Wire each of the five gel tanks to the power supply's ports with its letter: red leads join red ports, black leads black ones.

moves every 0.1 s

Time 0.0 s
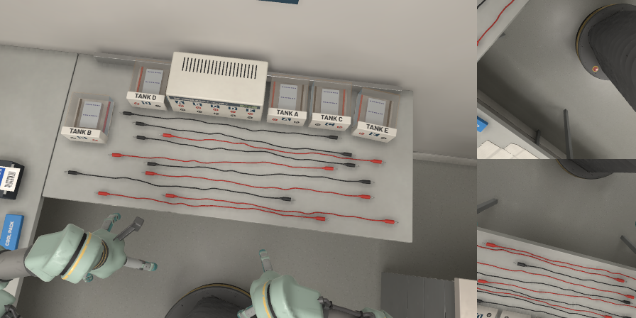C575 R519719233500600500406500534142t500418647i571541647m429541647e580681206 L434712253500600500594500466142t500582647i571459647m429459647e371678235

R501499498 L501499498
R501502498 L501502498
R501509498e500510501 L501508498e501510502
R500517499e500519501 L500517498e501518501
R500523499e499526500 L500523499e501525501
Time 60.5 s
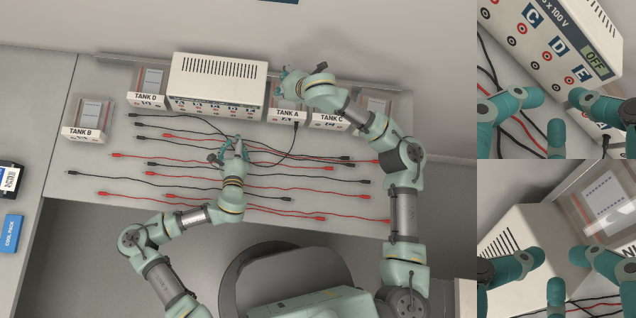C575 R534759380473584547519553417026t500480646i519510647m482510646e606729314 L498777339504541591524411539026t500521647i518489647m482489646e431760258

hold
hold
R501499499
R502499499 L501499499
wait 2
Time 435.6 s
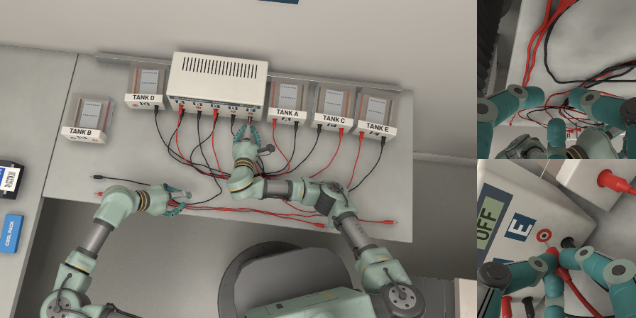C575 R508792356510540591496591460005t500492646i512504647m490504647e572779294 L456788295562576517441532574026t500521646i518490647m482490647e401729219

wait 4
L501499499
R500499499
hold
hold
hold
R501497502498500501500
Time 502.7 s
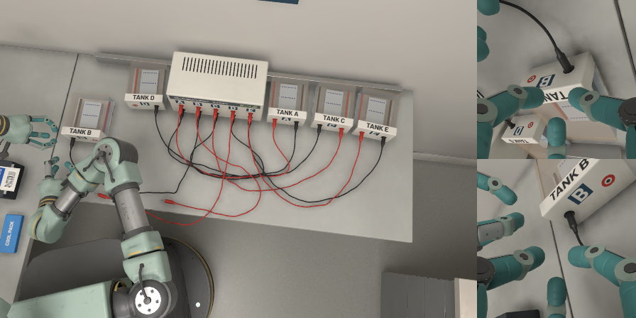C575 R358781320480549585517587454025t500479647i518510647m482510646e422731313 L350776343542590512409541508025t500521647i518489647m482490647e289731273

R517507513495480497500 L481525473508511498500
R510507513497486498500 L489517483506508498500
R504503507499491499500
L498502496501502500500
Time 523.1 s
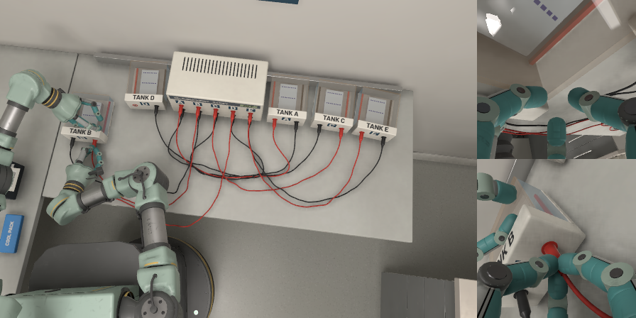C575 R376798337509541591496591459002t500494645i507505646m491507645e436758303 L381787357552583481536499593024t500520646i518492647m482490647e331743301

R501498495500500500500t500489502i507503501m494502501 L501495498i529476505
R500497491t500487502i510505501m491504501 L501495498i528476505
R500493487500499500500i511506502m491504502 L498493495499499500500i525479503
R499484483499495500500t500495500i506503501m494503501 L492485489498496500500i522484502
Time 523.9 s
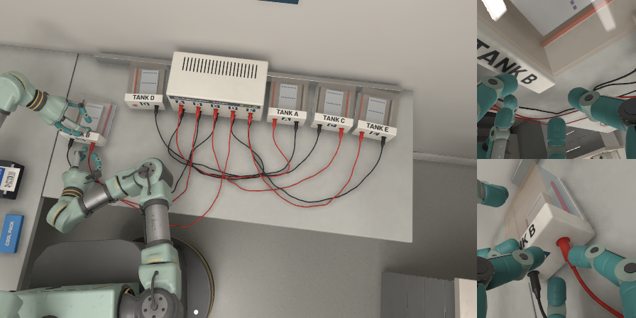C575 R374790330496545589504589455026t500479646i518510647m482511646e439757304 L373779350555582484526502597042t500520646i539474651m482490647e317741297

R496480469495478496500 L455484457494483498500i484510497
R496483469494477496500 L455488457493483498500i481515496
R497485471494478496500 L457490459493483498500i485513496
R497487474494478496500 L460491462493483499500i492507497
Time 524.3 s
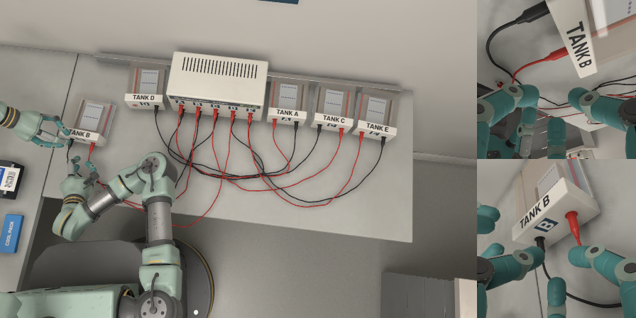C575 R372786321478550584518586453026t500479646i518510647m482511646e444749307 L360775338559580489508508599027t500520646i521487648m482490647e295743285

R498489479495480497500 L467492468494485499500
R499492486 L479495478i498502499
R500495492498492499500
L497498495
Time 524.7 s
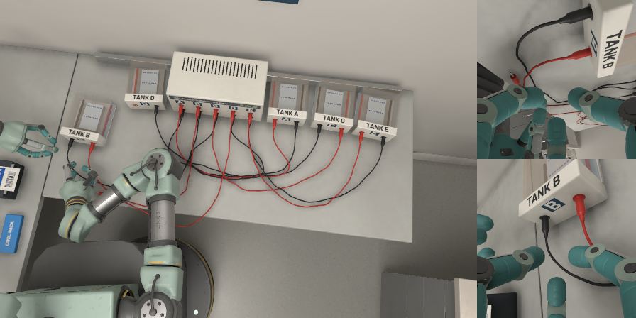C575 R371784317468554578527584453026t500479646i518510647m482511646e448744308 L353774332560579492497512599025t500520646i518489647m482490647e285743277

hold
hold
hold
hold
R501499498
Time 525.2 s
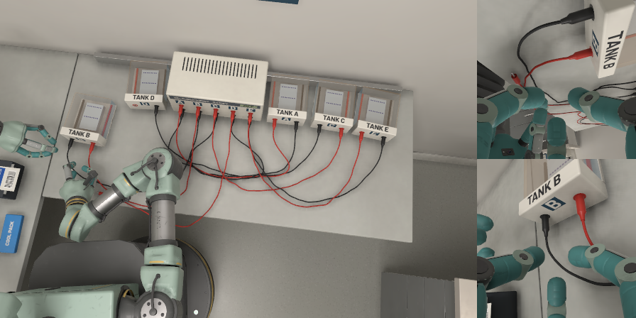C575 R371784317467554577528584453026t500479646i518510647m482511646e449743308 L353774332561579492497513599025t500520646i518490646m482490647e284743276

B502493500
B505480500
B509464500
B511452499
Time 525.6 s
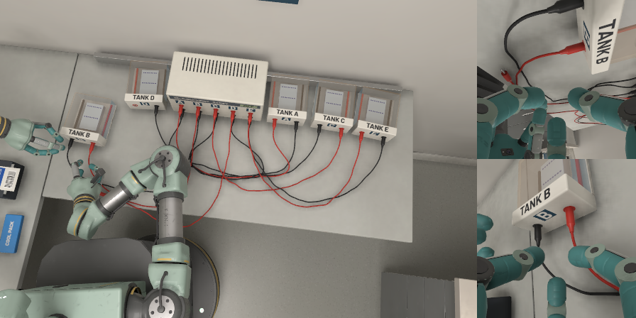C575 R380784319468554578528584453026t500479646i518510647m482511646e456744311 L361774334561579492497513599025t500520646i518490646m482490647e291743279

B512448499
B511452499
B509464499
B504481500
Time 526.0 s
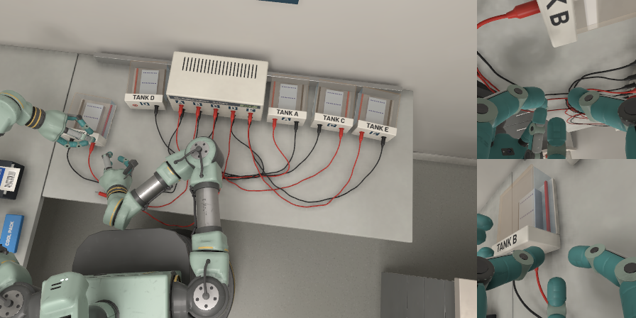C575 R401784325467554577527584453026t500479646i518510647m482511646e475744316 L382773341560580491498513599025t500520646i518490646m482490647e310743285

hold
hold
hold
hold
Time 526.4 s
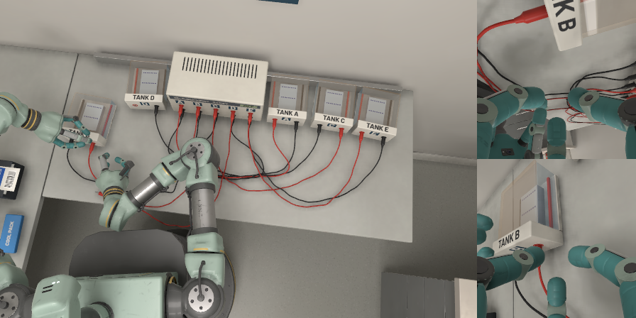C575 R397784324468554578528584453026t500479646i518510647m482511646e475744316 L379774339561579492497512599025t500520646i518490646m482490647e311743284

hold
hold
hold
hold
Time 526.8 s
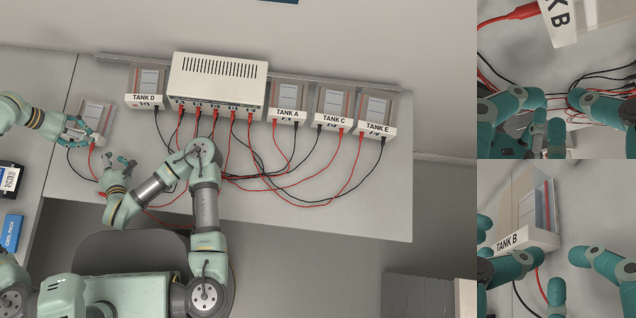C575 R399784325468554577528584453026t500479646i518510647m482511646e476744316 L381774340560579491497513599025t500520646i518490646m482490647e311743285

hold
hold
hold
R501500493498493499500 L499503490498495500500
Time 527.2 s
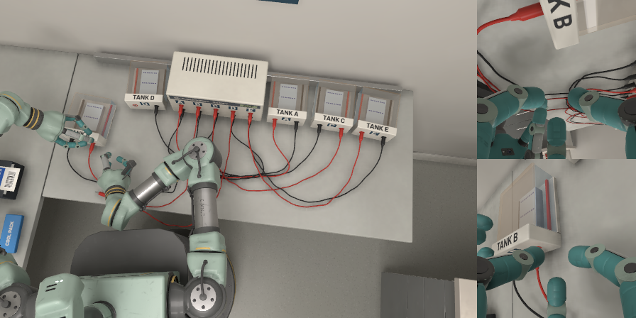C575 R399784325468554577528584453026t500479646i518510647m482511646e476744316 L380774340560579492497513599025t500520646i518490646m482490647e311743285

R500502486497486498500 L496508480497490499500
R498504478495480497500 L492513470495485499500
R497506472495478497500 L491516463495483499500
R497507469495477497500 L490517460494483499500
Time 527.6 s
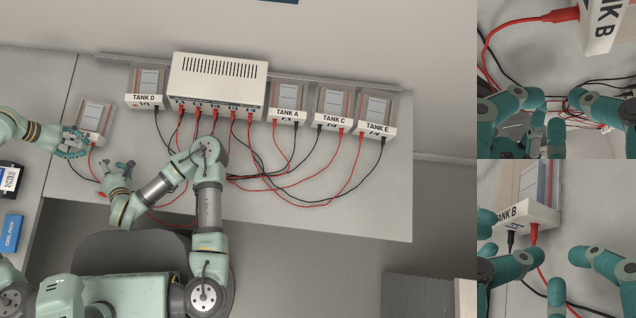C575 R398785320457558569537581455026t500479646i518510647m482511646e480742317 L378777333562579496485516598025t500520646i518490646m482490647e305745277

R497508469494476497500 L491518459494483498500
R497508469494476496500 L491519459494483498500
R497509470494476496500 L491519459494483498500
R496510469494476496500 L491520459494483499500
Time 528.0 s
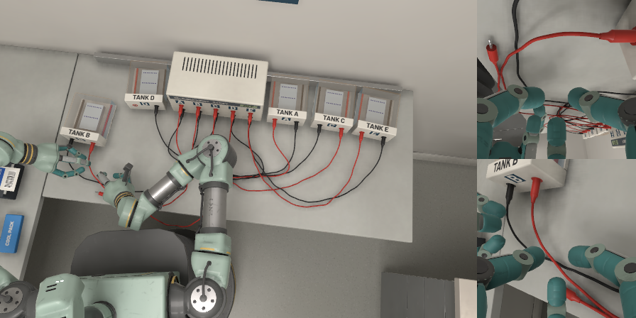C575 R396788310445564554551577461026t500479646i518510647m482511646e486740317 L375783322563577503469523592025t500520646i518490646m482490647e297748264

R496510470494476497500 L491521459494483499500
R495512471494477497500 L492522461494483499500
R495514473494477497500 L493524463494483499500
R494518479495479497500 L497526471495485499500
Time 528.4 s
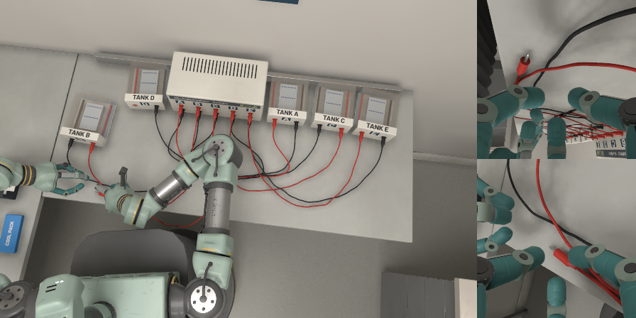C575 R394793300436570533563572472026t500479646i518510647m482511646e490739317 L372791309563577510451529582025t500520646i518490646m482490647e290748251

R494519485496482498500 L500526479496488499500
R495515491497487498500 L502519487497492499500
hold
hold
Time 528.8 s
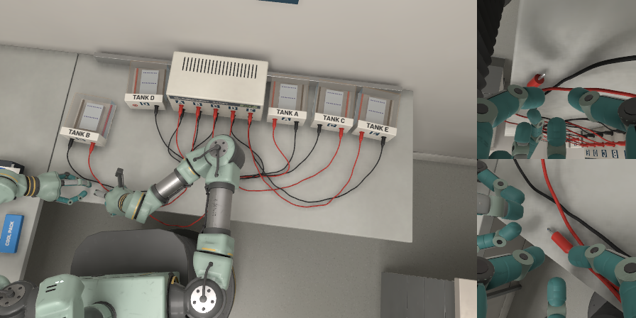C575 R393798297434572522568570478026t500479646i518510647m482511646e491739317 L373797305563577513445532577025t500520646i518490646m482490647e289748245

hold
L501499499
hold
R501500500 L502500500
R497506502 L509505503
R493512504500501500500 L515511505
